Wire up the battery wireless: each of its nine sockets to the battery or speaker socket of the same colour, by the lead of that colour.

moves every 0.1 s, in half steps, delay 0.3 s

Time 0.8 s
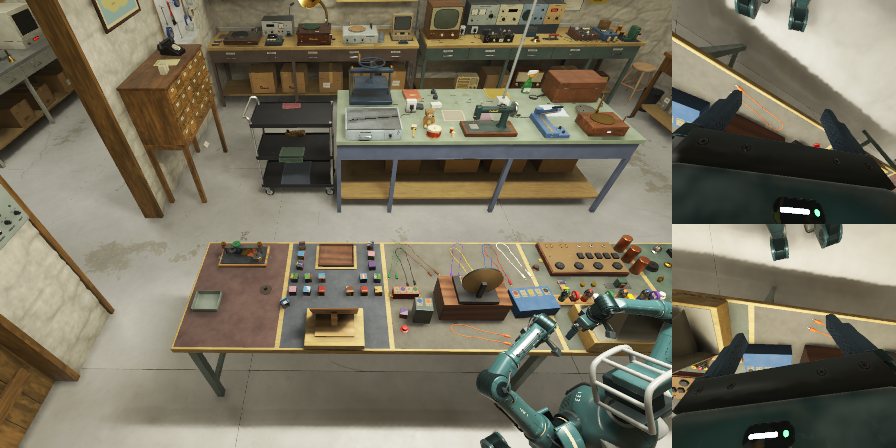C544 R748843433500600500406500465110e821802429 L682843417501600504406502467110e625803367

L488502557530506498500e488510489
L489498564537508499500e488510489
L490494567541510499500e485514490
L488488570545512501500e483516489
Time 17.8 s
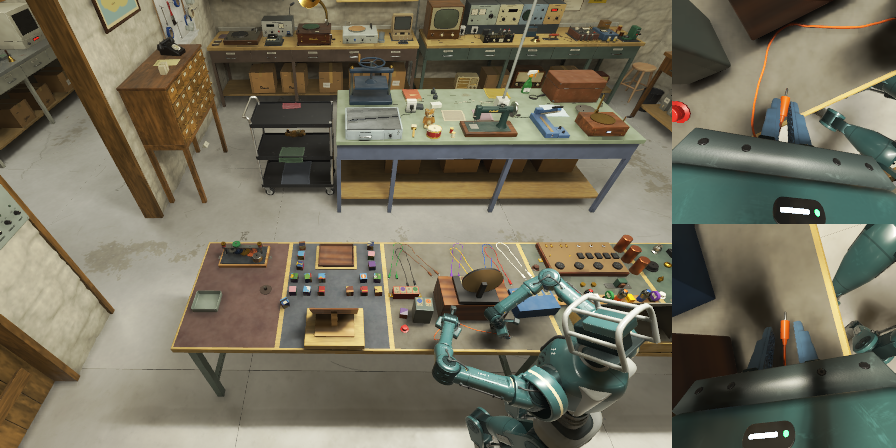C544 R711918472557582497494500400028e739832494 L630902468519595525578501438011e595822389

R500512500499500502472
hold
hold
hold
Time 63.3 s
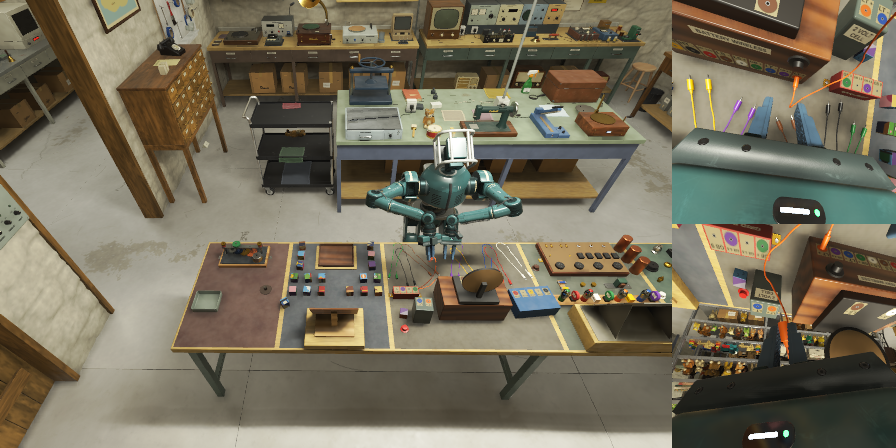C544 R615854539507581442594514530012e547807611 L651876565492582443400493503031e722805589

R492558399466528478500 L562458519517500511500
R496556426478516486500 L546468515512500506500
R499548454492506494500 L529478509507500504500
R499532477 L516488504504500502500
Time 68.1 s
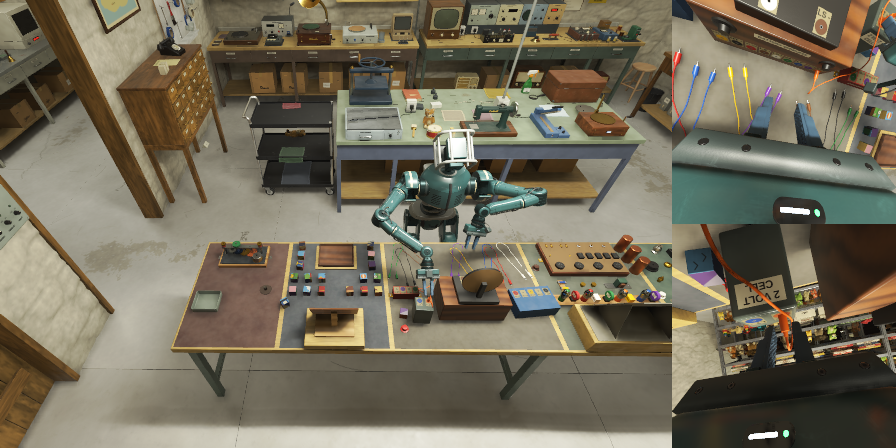C544 R612881511499557418600499498023e555830600 L676862568482590460402480501031e759803604

R450504548509526462500e448512552 L566544451496504495500
R440530534509532453500e452524554 L573544473493506496500
R436534532511536449500 L579544500489508494500
R435534534510536451500 L573546529488508492500
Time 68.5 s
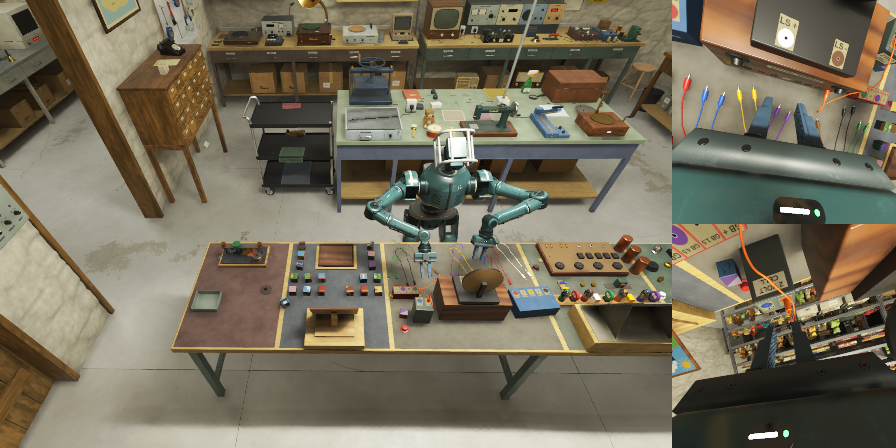C544 R609869528500559419599488491026e544825609 L685870554483589458402482502031e763809605

R432536535511538452500 L564552547489508490500
R432536532511538452500 L550554555488510492500
R432536532512538455500 L542556562490510493500
R432536535512538455500 L537556567491508491500e533528553
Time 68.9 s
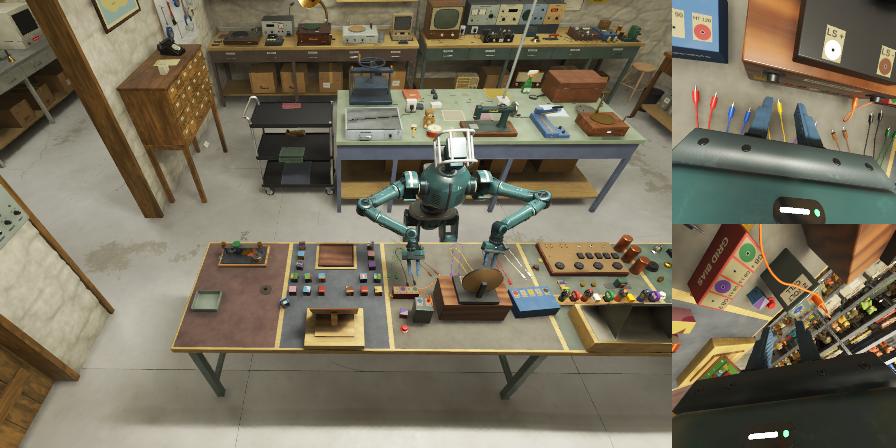C544 R595876536502564423583456465032e534830622 L702880553484587454401487509031e774816615

R433534533511540456500 L532554568491508491500e527530552
R434532531510540458500 L526554559490508493500e523542548
R439532531512540459500 L520560540494506495500e512538533
R449528525512534464500 L510554516497504496500
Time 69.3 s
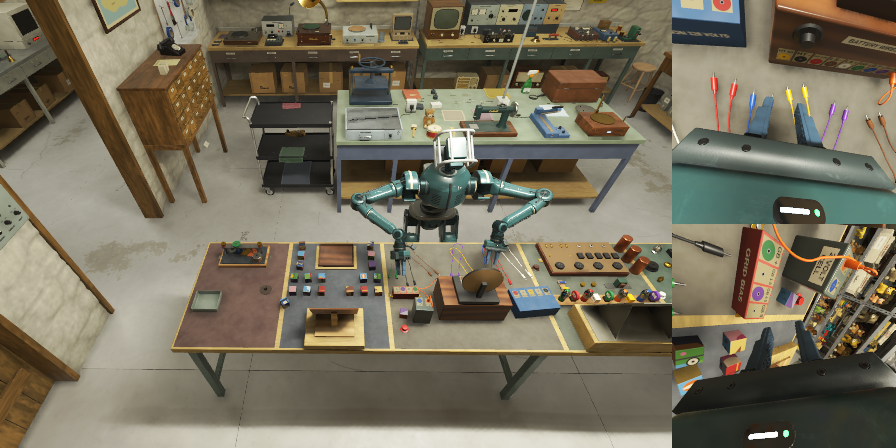C544 R580884544504570428549436441032e527832636 L712892566486584448402494516031e783824627

R462520516509526473500 L502540496
R474514511505518482500 L498528490e495516488
R485508508503510490500 L499516493e497514494
R493504505502506496500 L501508498e496510498
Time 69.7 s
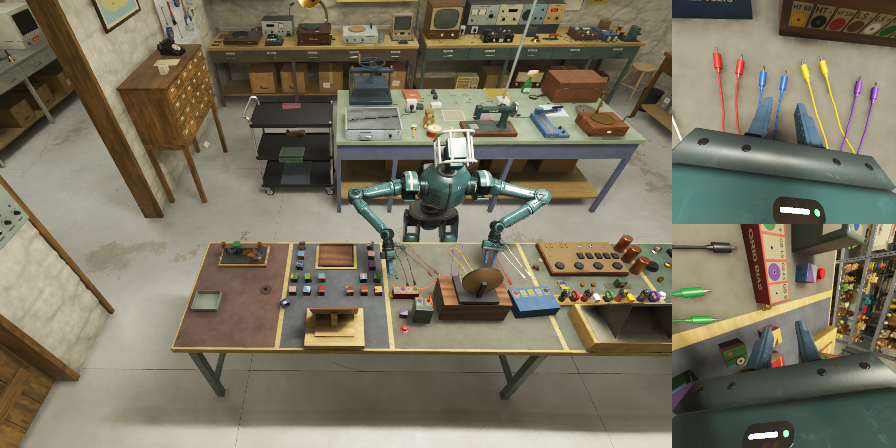C544 R567891550506574433508433427032e524833648 L716904575487582444402499521031e786831634

L501504498498500499500
L501502498
hold
hold
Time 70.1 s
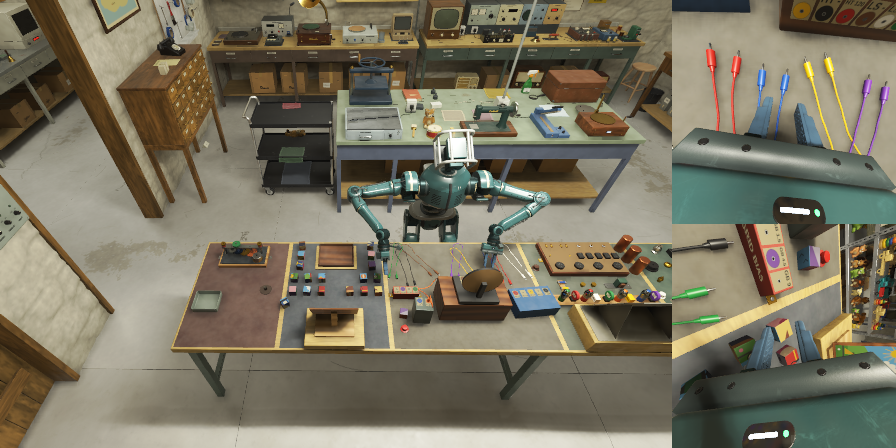C544 R563893552506575434495434425032e523832651 L716909574488582444402500521031e786834632

hold
L496512487
L495526470
L493538458
L491542457
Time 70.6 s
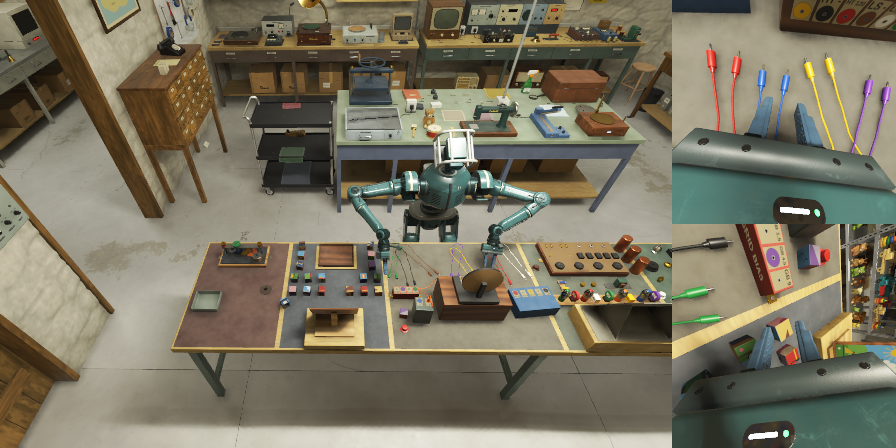C544 R563893552506575434495435425032e523832651 L716909573488582444402500521031e786834632

L493538465
L496528478
L498516490
L499510497
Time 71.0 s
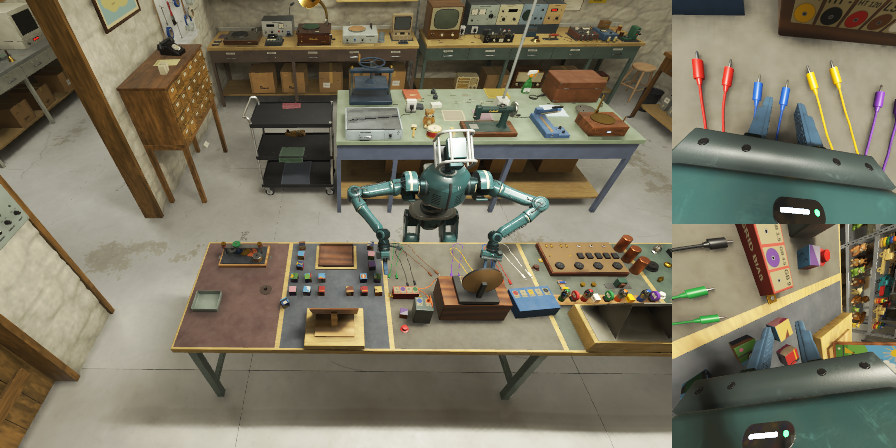C544 R563893552506575434495435425032e523832651 L714916565488582444402500521031e782837625

L501510498500500500469
hold
hold
hold
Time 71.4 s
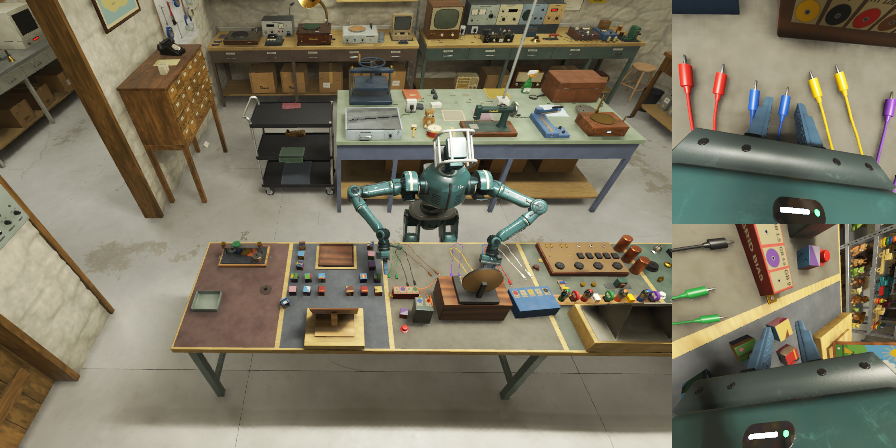C544 R563893552506575434495434425032e523832651 L714920563488582443402500521031e780839622

hold
hold
hold
hold
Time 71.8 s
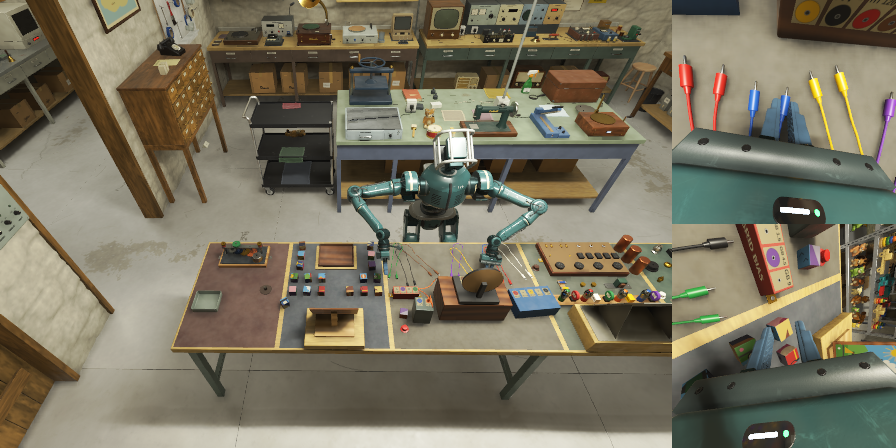C544 R563893552506575434495434425032e523832651 L714920562488581443402500521011e780839622

R506494501503502495500 L502488501
R514488503505504491500 L500462504e511476510
R526478507505508487500 L500424509499508502500e521458529
R536472510507512483500 L502398514497516505500e532454555
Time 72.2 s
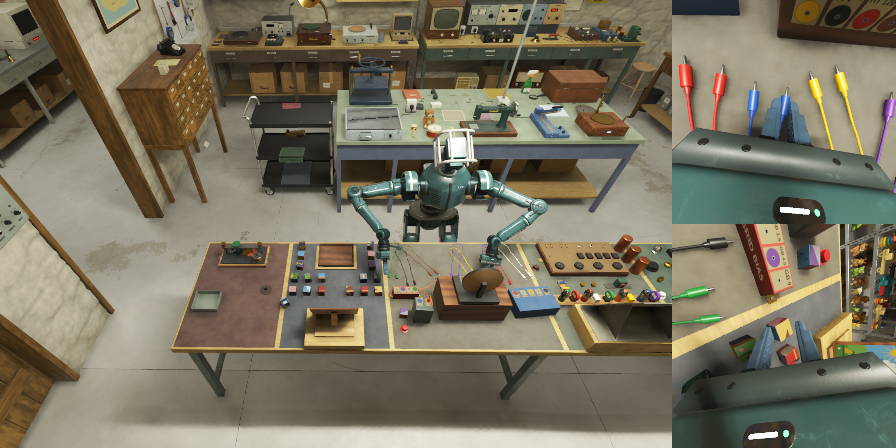C544 R563893552506575434495434425032e523832651 L714920562488581443402500521011e780839622

R545464512509516478500 L502384514495524509500e536458573
R553460514514520473500e499494493 L501380516493528510500e532468582
R560458515515520472500 L500378518490530511500
R561460516514520473500 L500380518490530511500
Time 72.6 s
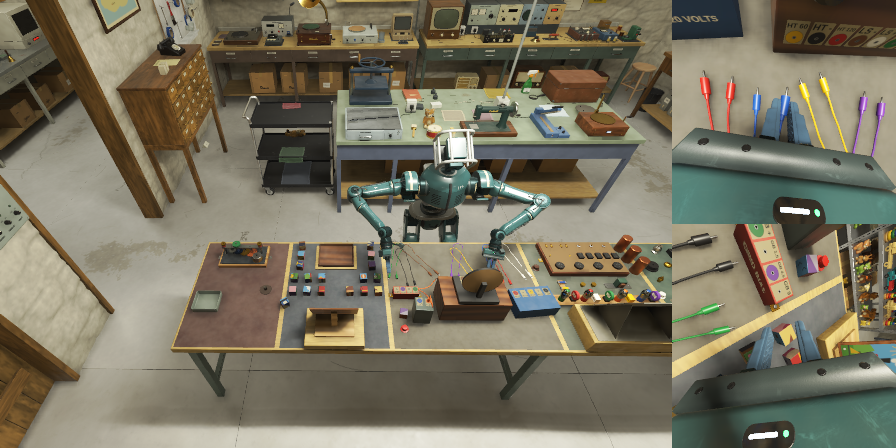C544 R568889553510577437484439423032e523832650 L714905564483581444404499527011e784832629

R561458516514522473500 L501380519490530511500
R563458517517522473500e507488470 L501380521490528511500e507504539
R563460517518520473500 L501380523488528510500e505512547
R563462517517520475500 L504382527488528510500e502510539
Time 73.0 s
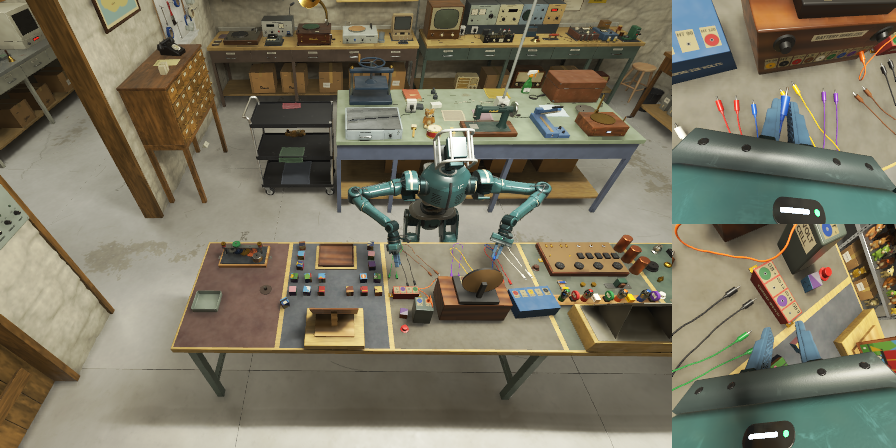C544 R581879557517580443461452421032e524831646 L714878568465575444412494547011e790827647

R565462518517522475500 L503378529488526510500e500506530
R563462517517522475500 L503380529488524510500e499500515
R565462518519522476500 L507382531488522510500e498500508
R565462518518522478500e520480456 L508382533488520510500e499496502
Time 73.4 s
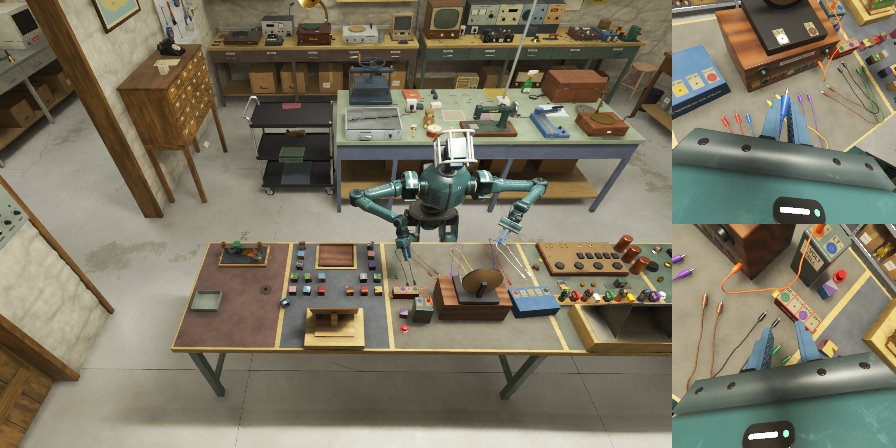C544 R595871561524583450440472425032e526829639 L715852574448567447424493565011e792829659

R563464517520522479500 L509384534489518508500e499488493
R563464517521522477500 L509384534492516507500
R563462517523524478500 L509382534492514507500
R563462517522524480500 L508382533492512507500
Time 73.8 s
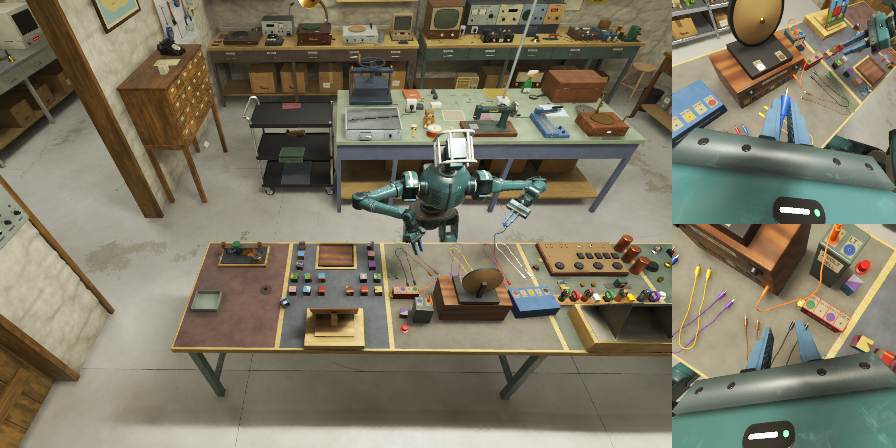C544 R609862565531584457425494434032e530826630 L717825581435558451437495577011e792829661

R563462517522522480500 L508384531493508505500e491456473
R561464518524522481500 L509382530494506503500
R555466515523522482500 L509378530496506503500
R549468514522520484500 L509382527496504503500
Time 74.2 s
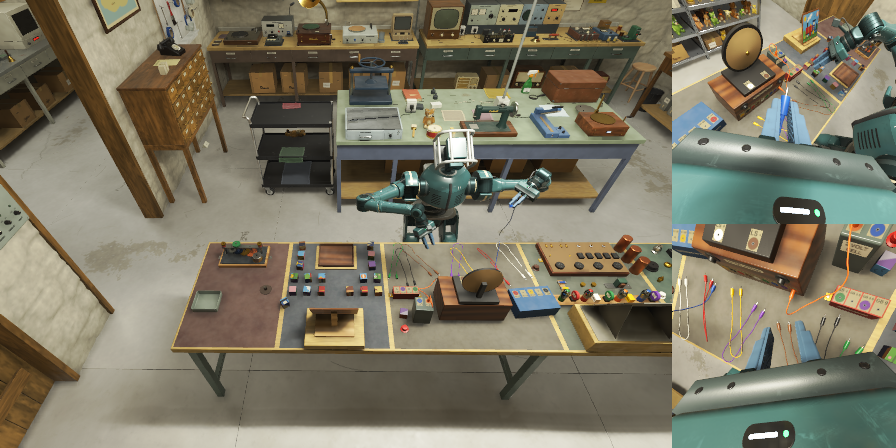C544 R623854569538585464415516449032e535822620 L719799589428552455446498584011e791823656

R541472512518516487500 L508384524
R531480509514512491500 L506390519499502502500e470426475
R521486507508510493500 L503408511
R514490503506506497500 L501430503
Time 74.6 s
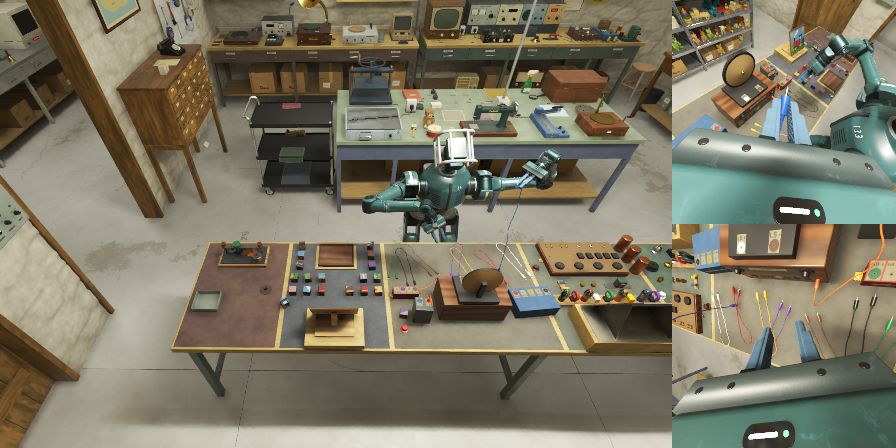C544 R635846572544585472412535468032e542818612 L721773595424549456450500586011e788810649

R510494503504502497500 L500458500
R506496501502502496500 L500478500
R502498501501502498500 L500490500
R500500500
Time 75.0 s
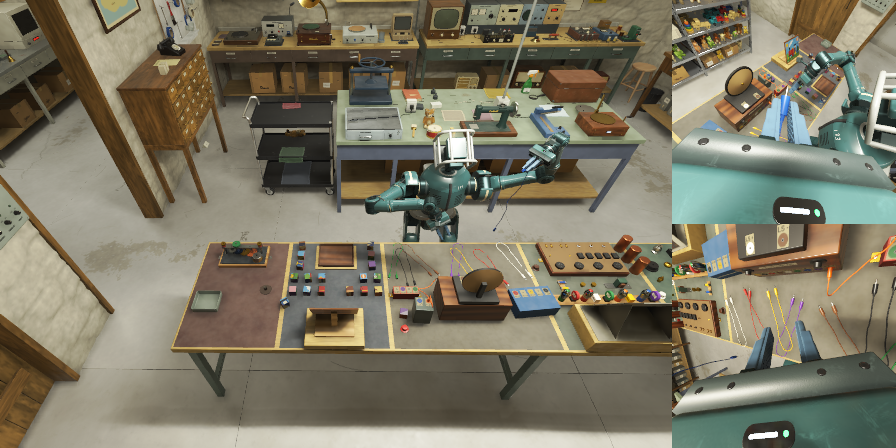C544 R640843574547585476412542478032e546816608 L722753598424548457451499587011e782796644

hold
hold
hold
hold
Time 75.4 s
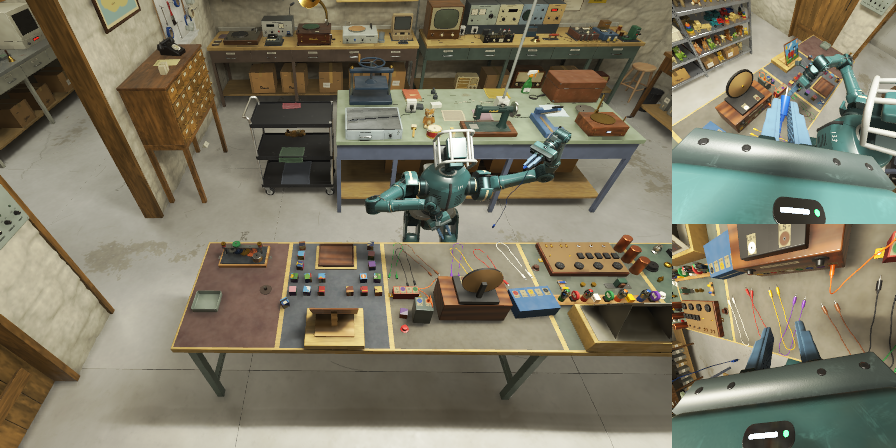C544 R641842574548585476412543479032e546816608 L722750598424548457451499587011e780794643

hold
R512508504510506498500
R528518508522516498500e521492482
R545530512534526495500 L501500498
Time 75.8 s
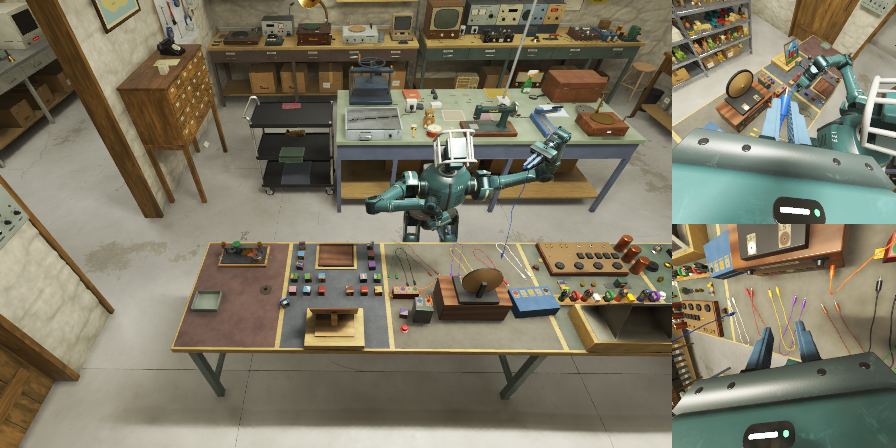C544 R641842574548585476412543479032e546816608 L722750598424548457451499587011e780794643

R562540519545534492500
R575550521552540491500
R583554523553540489500
R591558525553540489500
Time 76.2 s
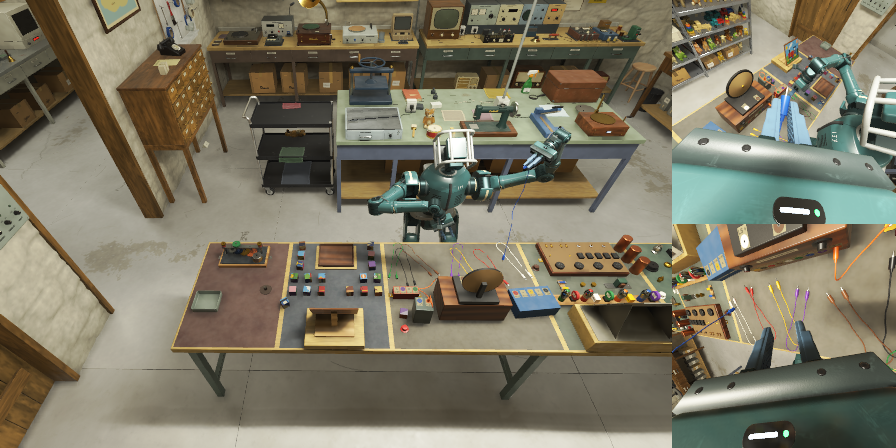C544 R647846575547587484412547496032e551815604 L722750598424548457451499587011e780794643

R595558525552540491500
R594556524552540491500
R592556523553542489500
R588552521553542489500
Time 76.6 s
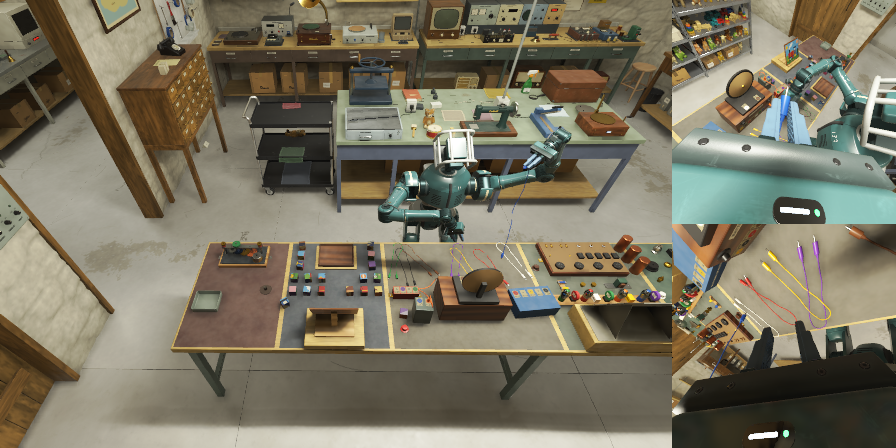C544 R665858580552585504421546541032e564821595 L722750598424548457450499587011e780794643

R585548519552540491500
R583544518552540491500
R580542519548536491500
R575532521529524492500
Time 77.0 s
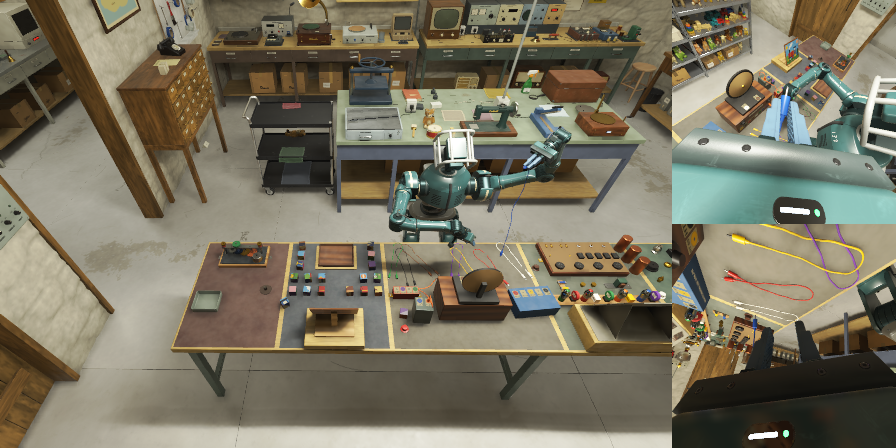C544 R685870585561577519443527577032e578831588 L722750598424548457451499587011e780794643

R565526522511510497500
R545516517
R525508508
R510504503
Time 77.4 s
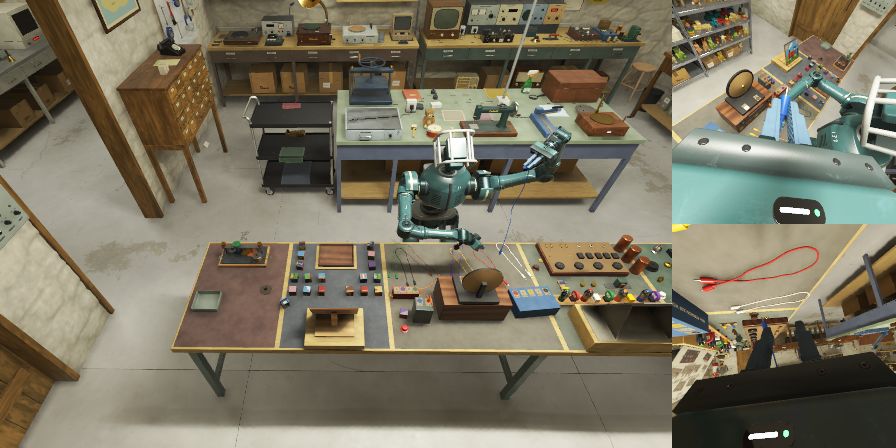C544 R703879590571565526465500594032e590841587 L722750598424548457451499587011e780794643

hold
hold
hold
hold
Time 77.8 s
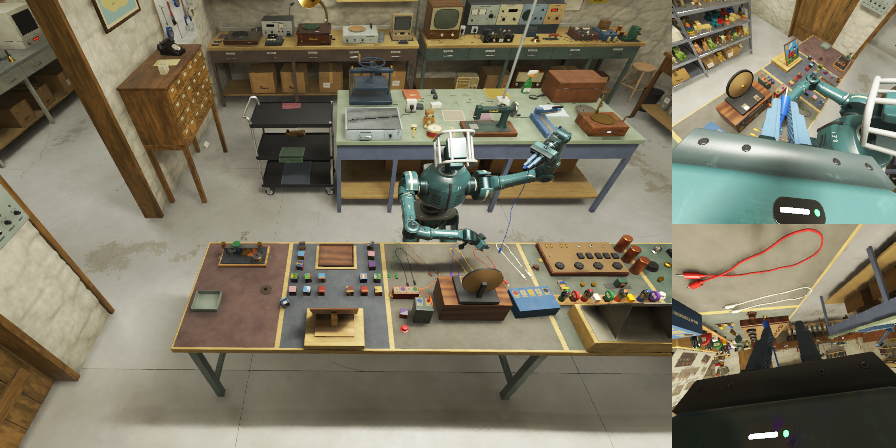C544 R710881592572564526466500594032e596842586 L722750598424548457451499587011e780794643

hold
hold
hold
hold
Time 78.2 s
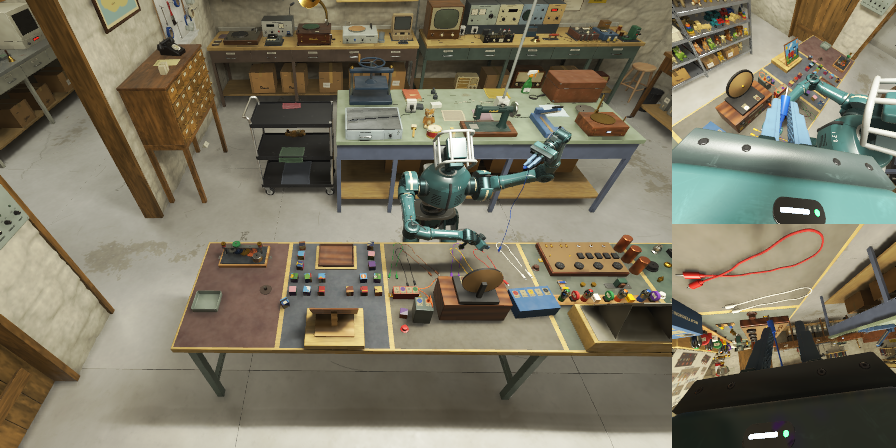C544 R710881592572564526466500594032e596842586 L722750598424548457451499587011e780794643

hold
hold
hold
hold
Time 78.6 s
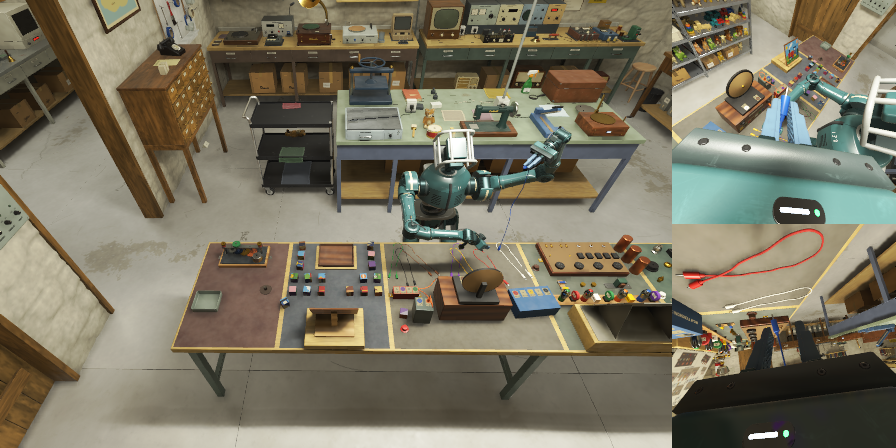C544 R710881592572564526466500594032e596842586 L722750598424548457451499587011e780794643

hold
hold
hold
hold
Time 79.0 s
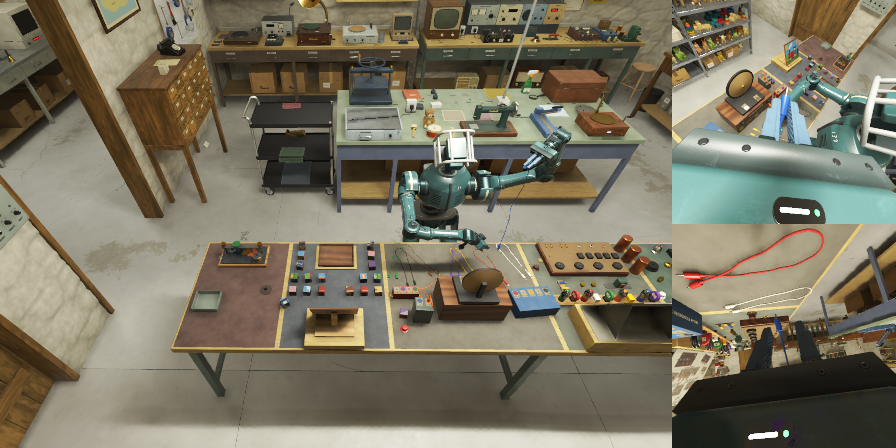C544 R710881592572564526466500594032e596842586 L722750598424548457451499587011e780794643

hold
hold
hold
hold
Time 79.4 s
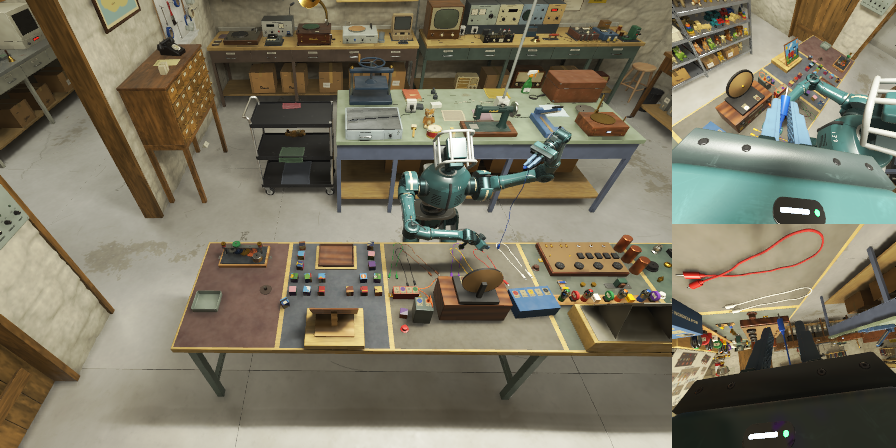C544 R710881592572564526466500594032e596842586 L722750598424548457451499587011e780794643

hold
hold
hold
hold
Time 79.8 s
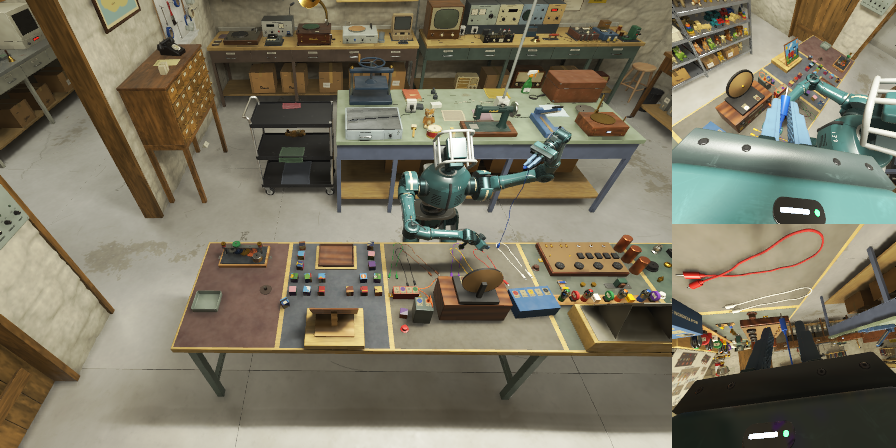C544 R710881592572564526466500594032e596842586 L722750598424548457451499587011e780794643

hold
hold
hold
hold
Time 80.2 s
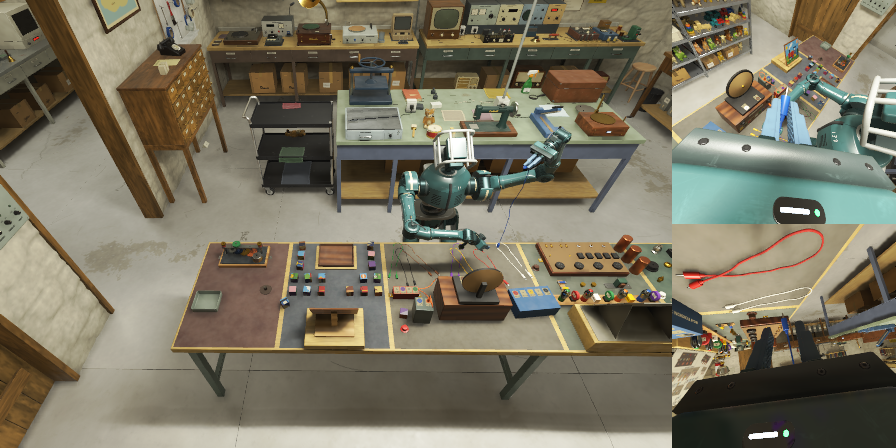C544 R710881592572564526466500594032e596842586 L722750598424548457451499587011e780794643

hold
hold
hold
hold
